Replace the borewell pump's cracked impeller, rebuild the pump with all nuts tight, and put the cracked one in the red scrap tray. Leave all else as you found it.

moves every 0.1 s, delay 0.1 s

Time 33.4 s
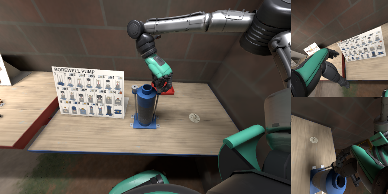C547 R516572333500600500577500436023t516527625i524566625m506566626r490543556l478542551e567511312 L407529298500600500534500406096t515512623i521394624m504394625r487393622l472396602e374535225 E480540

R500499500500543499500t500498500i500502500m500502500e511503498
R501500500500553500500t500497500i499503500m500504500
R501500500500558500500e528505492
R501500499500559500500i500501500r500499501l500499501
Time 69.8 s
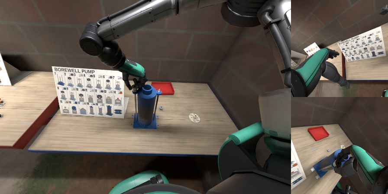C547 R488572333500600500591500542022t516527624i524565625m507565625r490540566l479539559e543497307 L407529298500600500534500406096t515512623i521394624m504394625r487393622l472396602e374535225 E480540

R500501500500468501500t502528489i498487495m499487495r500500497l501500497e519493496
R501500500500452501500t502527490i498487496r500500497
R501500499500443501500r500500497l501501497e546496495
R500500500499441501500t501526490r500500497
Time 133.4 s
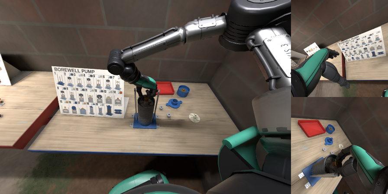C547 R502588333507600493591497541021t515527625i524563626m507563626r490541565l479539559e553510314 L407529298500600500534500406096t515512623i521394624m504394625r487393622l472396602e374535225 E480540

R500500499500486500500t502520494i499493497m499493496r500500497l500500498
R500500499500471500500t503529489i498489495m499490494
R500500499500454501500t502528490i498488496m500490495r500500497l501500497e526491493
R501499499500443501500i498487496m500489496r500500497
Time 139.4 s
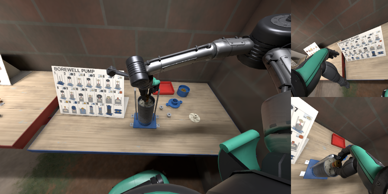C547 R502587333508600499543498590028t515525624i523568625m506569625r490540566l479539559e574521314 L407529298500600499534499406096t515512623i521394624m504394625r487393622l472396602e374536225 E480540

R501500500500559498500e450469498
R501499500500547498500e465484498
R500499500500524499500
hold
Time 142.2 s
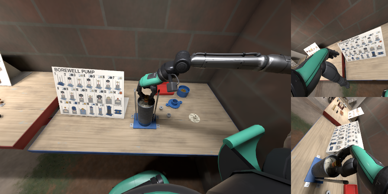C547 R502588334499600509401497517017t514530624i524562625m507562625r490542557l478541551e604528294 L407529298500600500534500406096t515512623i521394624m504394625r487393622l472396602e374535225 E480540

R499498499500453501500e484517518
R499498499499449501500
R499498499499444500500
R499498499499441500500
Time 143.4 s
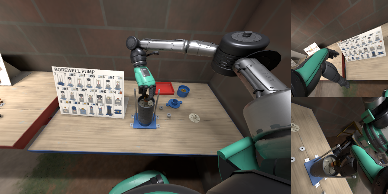C547 R502587333493599492561498421017t516530624i524563625m507562625r490543556l478541551e561530318 L407529298500600500534500406096t515512623i521394624m504394625r487393622l472396602e374535225 E480540

R500499500501478498500
R501499500501494498500
hold
hold
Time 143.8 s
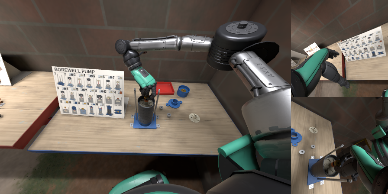C547 R502587333498600490582496442017t516530624i524563625m507562625r490543556l478541551e555525318 L407529298500600500534500406096t515512623i521394624m504394625r487393622l472396602e374535225 E480540

R500493500e498493499
R500483500500500500500e497482497
R500470500e498469492
R500459500e496460488
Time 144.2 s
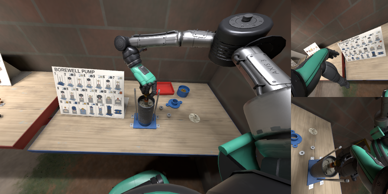C547 R502582333498600491582496442017t516530624i524563625m507562625r490543556l478541551e555522318 L407529298500600500534500406096t515512623i521394624m504394625r487393622l472396602e374535225 E480540

R500459499500513500500e499465488
R499470497500532499500e508482492
R497479497500547499500e515493496
R494483495500554500500e525495495
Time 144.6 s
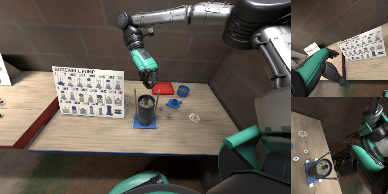C547 R502568333496600492562497421017t516530624i524563625m507562625r490543556l478541551e555509314 L407529298500600500534500406096t515512623i521394624m504394625r487393622l472396602e374535225 E480540

R491487491499556500500e535504496
R487489487499556500500e543516497
R485494485500556500500e548525496
R485498485500557500500e550522490
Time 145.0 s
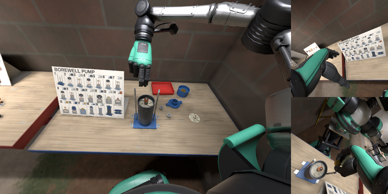C547 R496563329492600499477497403017t516530624i524563625m507562625r490543556l478541551e572513312 L407529298500600500534499406096t515512623i521394624m504394625r487393622l472396602e374535225 E480540

R485500485500557501500e546509483
R484502485500557501500e541499478
R484504485500555501500e533493477
R485506486500552501500e525489478
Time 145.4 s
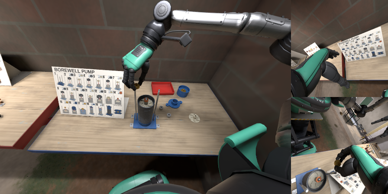C547 R490563324493600505419498441017t516530624i524563625m507562625r490543556l478541551e585515306 L407529298500600500534499406096t515512623i521394624m504394625r487393622l472396602e374535225 E480540

R487508488500548501500e515484481
R489508491500542501500e505478484
R490507492501537501500e496471486
R492508493501534500500e489471489
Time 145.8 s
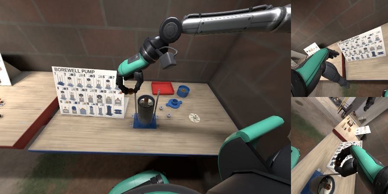C547 R485567320498600508400497509017t516530624i524563625m507562625r490543556l478541551e591505297 L407529298500600500534499406096t515512623i521394624m504394625r487393622l472396602e374535225 E480540

R492509493501534500500e485477496
R493510494501534499500e481488505
R493509495501534499500e478495512
R493512495501540500500e467502520
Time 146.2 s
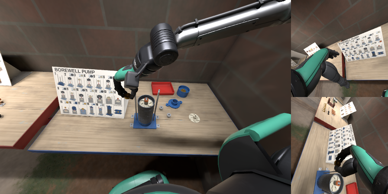C547 R483570318502600509413498549017t516530624i524563625m507562625r490543556l478541551e586499297 L407529298500600500534500406096t515512623i521394624m504394625r487393622l472396602e374535225 E480540

R491514495501547500500e451498523
R489521493501547500500e435491519
R487530491501541499500
R486544489501528499500
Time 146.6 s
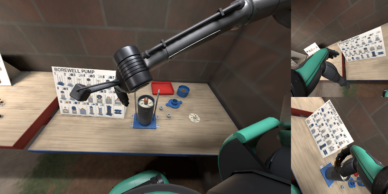C547 R478579314507600505464497593017t516530624i524563625m507562625r490543556l478541551e560497306 L407529298500600500534500406096t515512623i521394624m504394625r487393622l472396602e374535225 E480540

R486557489501513499500
R489565490e450528514
R492567492e457537513
R494567494500500501500e472556519
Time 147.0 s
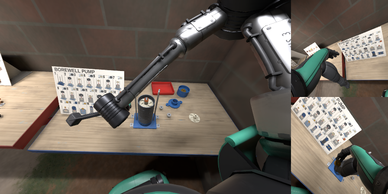C547 R473601311508600505475497597017t516530624i524563625m507562625r490543556l478541551e543504311 L407529298500600500534500406096t515512623i521394624m504394625r487393622l472396602e374535225 E480540

R495568495e489576521
R497567497e497579515
R499563499e501572506
R500550499e505557501
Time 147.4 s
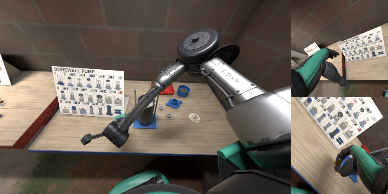C547 R471629309508600505476497597017t516530624i524563625m507562625r490543556l478541551e535531318 L407529298500600500534500406096t515512623i521394624m504394625r487393622l472396602e374535225 E480540

R501534499e506539498
R501519500e503520498
R501510501e501507499
hold
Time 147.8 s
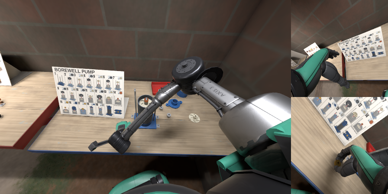C547 R471643309508600506475496597017t515530624i524563625m507562625r490543556l478541551e536549318 L407529298500600500534500406096t515512623i521394624m504394625r487393622l472396602e374535225 E480540

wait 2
R501504500500499500500t502519494i498490497m499491497
Rt501506499i500497499m500497499
R501503500t500499500i500501500m500501500
R501503500499501499500t500499500i500501500
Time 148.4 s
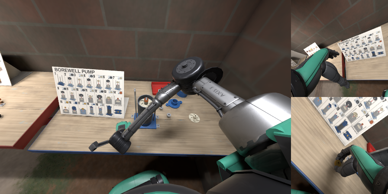C547 R471642309507600506475496597018t515530624i524563626m506563626r490543556l478541551e536549318 L407529298500600500534500406096t515512623i521394624m504394625r487393622l472396602e374536225 E480540

Rt500498500i500502500m500501500
R501502499500499500500t500497500i500502500m500502500
R502496499500498500500t501493500i500507500m500506499r500499502l500499501
R501488500t501490500i499509500m500509499r500497503
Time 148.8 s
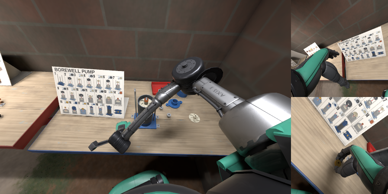C547 R471642309507600506475496597022t515528624i524566625m506566626r490543556l478541551e537548318 L407529298500600500534500406096t515512623i521394624m504394625r487393622l472396602e374535225 E480540

R500477501t500493500i499506500m500506500r500498506l501498505
R500469500t500498500i500502500r500499505l501499504e506480503
R501456500500502500500i500499500m500499500r500499504e508473503
R501446501500504499500t500501500m500499500r500499503l500500502e509469502
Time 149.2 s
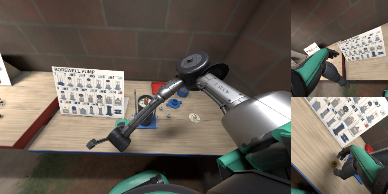C547 R471634309507600505474497597037t515520624i523573625m506573625r490540562l479539555e539544319 L407529298500600500534500406096t515512623i521394624m504394625r487393622l472396602e374535225 E480540

R502440502500505499500r500500502e512467501
R504437504499505499500r500500502l500500502e516467499
R506436505499505499500e519469498
R508436507499506499500r500500501l501500502e520469496
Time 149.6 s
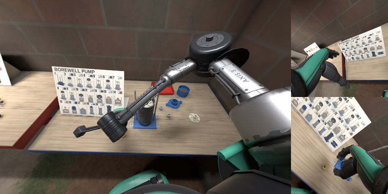C547 R472610310508600505480497598036t515521624i523572625m506572625r490540565l478539558e544530319 L407529298500600500534499406096t515512623i521394624m504394625r487393622l472396602e374535225 E480540

R512438510499506498500e523471495
R516438514499505499500e529472492
R522443518499505499500
R528449524500506499500
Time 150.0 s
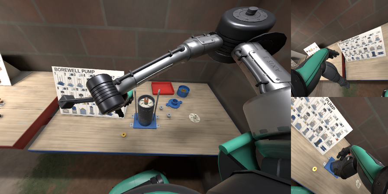C547 R478582315509600502489499599035t515521624i523572625m506572625r490540566l479539559e558516316 L407530298500600500534500406096t515512623i521394624m504394625r487393622l472396602e374535224 E480540

R537463530499506499500
R542476535499506499500
R542496535499505499500e544509487
R536514531500505499500e536511489
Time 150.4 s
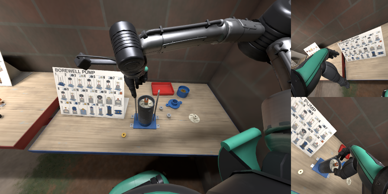C547 R491568326510600500497500600035t515521624i523572625m506572625r490540566l479539559e573516313 L407530299500600500534500406096t515512623i521394624m504394625r487393622l472396602e374536225 E480540

R521534518500503500500
R507546506
R500548499
R499539499
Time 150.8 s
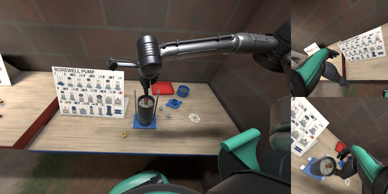C547 R502583334510599499501501600035t515521624i523572625m506572625r490540566l479539559e582524311 L407529298500600500534500406096t515512623i521394624m504394625r487393622l472396602e374535225 E480540

R500524500
R500512500
hold
hold
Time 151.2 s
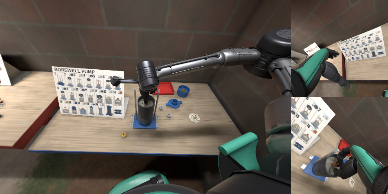C547 R502592334511599500501500600035t515521624i523572625m506572625r490540566l479539559e581527312 L407529298500600500534500406096t515512623i521394624m504394625r487393622l472396602e374535225 E480540

hold
Rt500504500i500495500m500495500
R501500500500499500500t500510500i500489500m500489500
R501500500500500500500t500511500i500488500m500488500
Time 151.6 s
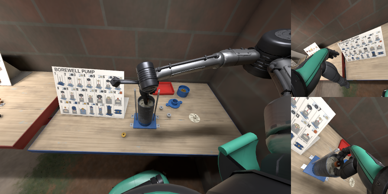C547 R502592334511599500501500600026t515525624i523567626m506567625r490540566l479539559e581527312 L407529298500600500534500406096t515512623i521394624m504394625r487393622l472396602e374535225 E480540

R500500500500502500500t500510500i500494500m500495500
R500499499500501500500t500499500i500496500m500498500e499495500
R500499499500499500500t500503499i500497499m500497499e501495499
R500500500t501509497i499494498m500493497r500500497l500500497e500498499
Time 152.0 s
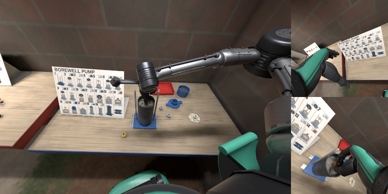C547 R502592334510599500501500600016t515529624i524560626m506561626r490540566l479539559e581525312 L407529298500600500534500406096t515512623i521394624m504394625r487393622l472396602e374535225 E480540

R500500500500501500500t501511496i499496498m500495497e499501501 Le500499499
Rt501512497i499495499m499494498r500500497
R500500500500500500500r500500497l501501498
R500491501l501501498
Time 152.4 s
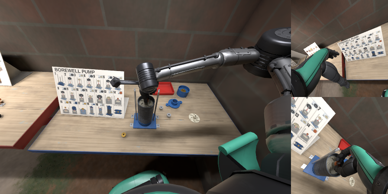C547 R502592334511599500502500600014t516531624i523559625m506561625r490540563l479539556e580526312 L407529298500600500534500406096t515512623i521394624m504394625r487393622l472396602e374535225 E480540

R500484500m500493497r500500497l501501498
R500473499i499495498r500500497l500500498
R500466499
R500461500r500501498l500500498
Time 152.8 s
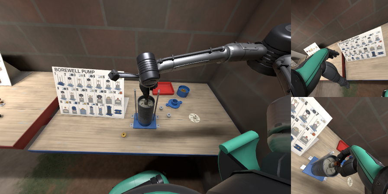C547 R502584334510599500502500600013t515531624i523559625m506560625r490540559l479540554e581524311 L407529298500600500534500406096t515512623i521394624m504394625r487393622l472396602e374535225 E480540

R503461500500497499500e509484492
R515468497500480500500
R529477494499463500500r500501499l500501499
R539487492499454500500t501512496
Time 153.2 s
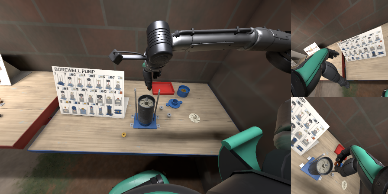C547 R506569333510599502483500599013t515531624i523559625m506560625r490541558l479541552e588519306 L407529298501600500534499406096t515512623i521394624m504394625r487393622l472396602e374535224 E480540

R542493491500453501500t501514496i499494498m500492497r500501499
R541500492500454501500t501516495i499493498r499501499
R539505493500455501500m499491496
R536513494500454501500r500501499
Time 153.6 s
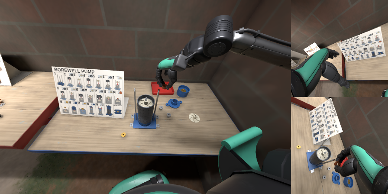C547 R522567330508599508426501567013t515531624i523558625m507560625r490542556l478541551e613533283 L407529298500600500534500406096t515512623i521394624m504394625r487393622l472396602e373535225 E480540

R532523495500453501500i499493497r500501499
R528533496499451501500
R523540497499449500500
R518545498499450501500
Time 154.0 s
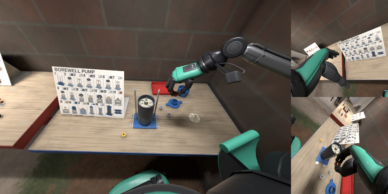C547 R536580328500599511400501496013t515531624i524558625m506560625r490543556l478541551e619540269 L407529298500600500534500406096t515512623i521394624m504394625r487393622l472396602e374535225 E480540

R514551498499458501500
R511555498500468500500
R509560498500483500500
R507563499500494500500
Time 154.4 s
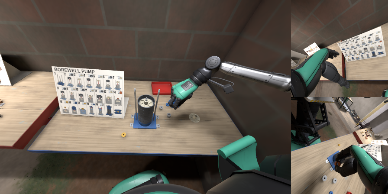C547 R541600327495599509412500453013t515531624i524558625m506560625r490543556l478541551e617539274 L407529298500600500534500406096t515512623i521394624m504394625r487393622l472396602e374535224 E480540

R505565499
R504564499
R502561500e489504521
R501554500
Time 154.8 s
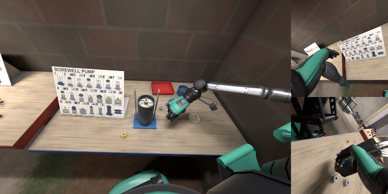C547 R543627326495600508413500451013t515531624i524558625m506560625r490543556l478541551e614541281 L407529298500600500534500406096t515512623i521394624m504394625r487393622l472396602e374535225 E480540

R501538501
R501525499
R500512500
R500506500t501511497i499496499m500494498
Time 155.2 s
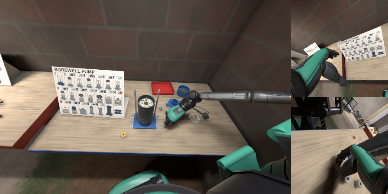C547 R543642326495600509413500451013t515531624i524558625m506560625r490543556l478541551e610543288 L407529298500600500534500406096t515512623i521394624m504394625r487393622l472396602e374535224 E480540

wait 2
Rt501513496i499495498m500493497
Rt501514496i499494498m500492497
Rt501511497i499495499m500494498
Rt500503500i500499500m500498500
Rt500499500i500501500m500501500
R500501500500501500500t500499500i500502500m500502500
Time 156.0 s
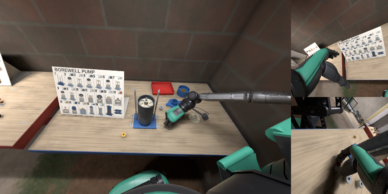C547 R543643326495599509413500451014t515530624i524559626m506561626r490543556l478541551e609544289 L407529298500600500534500406096t515512623i521394624m504394625r487393622l472396602e374535225 E480540

Rt500498500i500502500m500502500
R500500500500500500500t500498500i500503500m500502500
R500498500500498500500t500494500i500510500m500507500r500499502l500499502
R500492500t500490500i500515500m500509500r500499504
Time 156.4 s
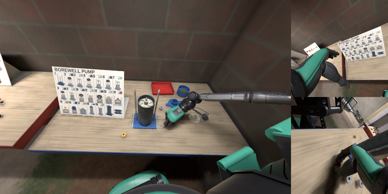C547 R543643326495599509413500451018t515528624i524560625m506563626r490543556l478541551e609544289 L407529298500600500534500406096t515512623i521394624m504394625r487393622l472396602e374535225 E480540

R499485500t500493500i500510500l500498505
R500476500t500498500i500503500r500499506l500499503
R500467499t500501500
R500453500r500499505l501500502
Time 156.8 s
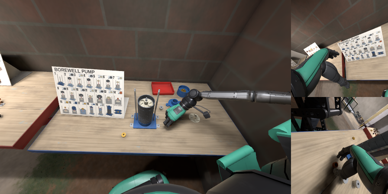C547 R543637326495599509413500450037t515520624i524573625m506572626r490541561l478539556e611543286 L407529298500600500534500406096t515512623i521394624m504394625r487393622l472396602e374535224 E480540

R499440500r500500502
R497432500r500500502
R495429500l500500502
R493429501500502500500
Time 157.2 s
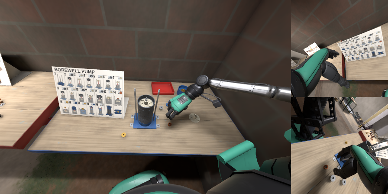C547 R542614326495599509413500450035t515521624i524572625m506572626r490540565l479539557e616540278 L407529298500600500534500406096t515512623i521394624m504394625r487393622l472396602e374535225 E480540

R490431502500509499500
R486438502499528499500
R483446502499546499500
R480456502500553500500
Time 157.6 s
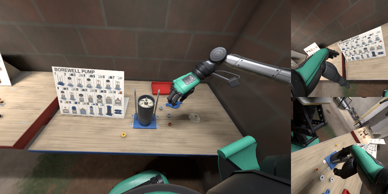C547 R538586327497599511406501467035t515521624i524572625m506572626r490540566l478539559e618539273 L407529298500600500534499406096t515512623i521394624m504394625r487393622l472396602e374535224 E480540

R477462503500551501500
R472472504500548500500
R467482506500546500500
R463490507501546500500
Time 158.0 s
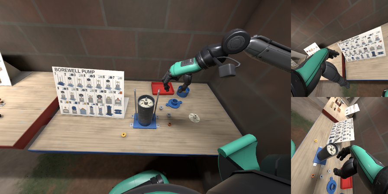C547 R529570329505599510407501538035t515521624i524572625m506572626r490540566l478539559e618537272 L407529298500600500534500406096t515512623i521394624m504394625r487393622l472396602e374535225 E480540

R461496507501546500500e465478557 Le500499500
R460500507501547499500
R460505509501549499500
R460514508500551499500
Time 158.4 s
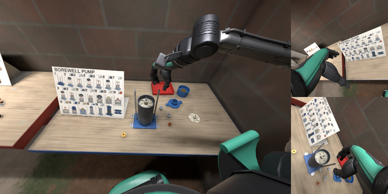C547 R514567332510599505450500587035t515521624i524572625m506572626r490540566l478539559e605529293 L407529298500600500534500406096t515512623i521394624m504394625r487393622l472396602e374535225 E480540

R470524506501540499500e435489542
R485535503501520498500e466502521
R498542500500505499500e488512508
R502543498e497516504
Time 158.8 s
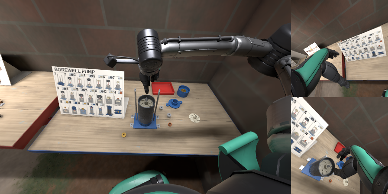C547 R502578334512599500502500600035t515521624i524572625m506572626r490540566l478539559e582526311 L407529298500600500534499406096t515512623i521394624m504394625r487393622l472396602e374535224 E480540

R501538499e499514503
R500530500
R500523499
R500513499
